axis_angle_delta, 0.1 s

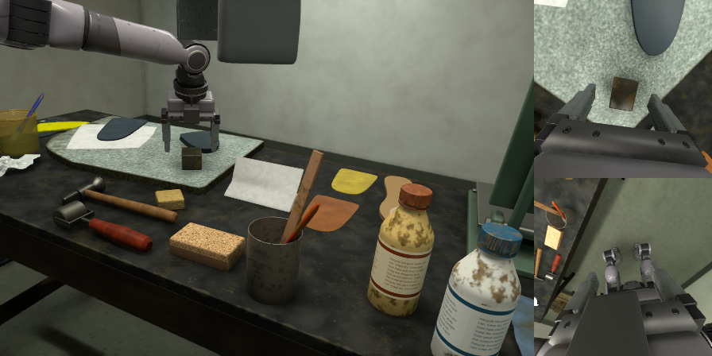R 341 2 352, 0 0 -100, 0 -100 0, 94. L 434 667 71, 3 25 -97, 99 -13 0, 92. Camera 293 -194 357, 33 86 -38, 94 -33 6

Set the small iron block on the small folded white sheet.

right position: 0.0 0.0 0.0
left position: 0.0 0.0 -1.2; rotation: -0.15 -0.47 0.87 0.2
